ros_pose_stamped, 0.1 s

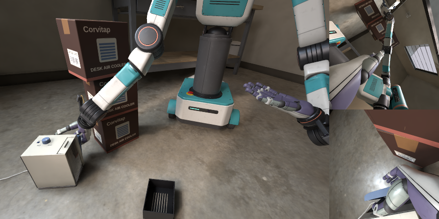R 505 -555 132, 43 -80 -42, -67 3 -74, 70, tips 15 5 122, 21 90 123, 4 90 123, -12 91 120, -28 93 103. L 420 187 456, 4 -35 93, 33 89 32, 27, tips 56 -104 74, 27 -141 92, 5 -150 97, -17 -142 92, -40 -121 80. Camera 919 -44 575, -85 -19 -49, -24 97 5
right_pose: {position: {x: 0.5052, y: -0.5547, z: 0.1316}, orientation: {x: 0.443, y: -0.717, z: 0.537, w: 0.031}}
right_gripper: {position: 0.0701}
right_thumb: {thumb_x: 0.0150, thumb_y: 0.0050, thumb_z: 0.1222}
right_index: {index_x: 0.0212, index_y: 0.0902, index_z: 0.1226}
right_middle: {middle_x: 0.0037, middle_y: 0.0900, middle_z: 0.1230}
right_ring: {ring_x: -0.0125, ring_y: 0.0906, ring_z: 0.1195}
right_little: {little_x: -0.0279, little_y: 0.0926, little_z: 0.1029}
left_pose: {position: {x: 0.4198, y: 0.1867, z: 0.4562}, orientation: {x: 0.173, y: 0.052, z: -0.163, w: 0.970}}
left_gripper: {position: 0.0266}
left_thumb: {thumb_x: 0.0557, thumb_y: -0.1036, thumb_z: 0.0744}
left_index: {index_x: 0.0269, index_y: -0.1406, index_z: 0.0916}
left_middle: {middle_x: 0.0049, middle_y: -0.1497, middle_z: 0.0972}
left_ring: {ring_x: -0.0172, ring_y: -0.1417, ring_z: 0.0923}
left_little: {little_x: -0.0400, little_y: -0.1210, little_z: 0.0802}

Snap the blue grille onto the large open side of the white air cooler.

right_pose: {position: {x: 0.5051, y: -0.5547, z: 0.1315}, orientation: {x: 0.444, y: -0.717, z: 0.537, w: 0.031}}
right_gripper: {position: 0.0704}
right_thumb: {thumb_x: 0.0150, thumb_y: 0.0055, thumb_z: 0.1221}
right_index: {index_x: 0.0211, index_y: 0.0902, index_z: 0.1230}
right_middle: {middle_x: 0.0038, middle_y: 0.0897, middle_z: 0.1229}
right_ring: {ring_x: -0.0124, ring_y: 0.0908, ring_z: 0.1195}
right_little: {little_x: -0.0279, little_y: 0.0903, little_z: 0.1040}
left_pose: {position: {x: 0.4198, y: 0.1867, z: 0.4563}, orientation: {x: 0.173, y: 0.052, z: -0.163, w: 0.970}}
left_gripper: {position: 0.0267}
left_thumb: {thumb_x: 0.0553, thumb_y: -0.1037, thumb_z: 0.0744}
left_index: {index_x: 0.0268, index_y: -0.1406, index_z: 0.0917}
left_middle: {middle_x: 0.0047, middle_y: -0.1490, middle_z: 0.0978}
left_ring: {ring_x: -0.0171, ring_y: -0.1416, ring_z: 0.0924}
left_little: {little_x: -0.0400, little_y: -0.1205, little_z: 0.0799}
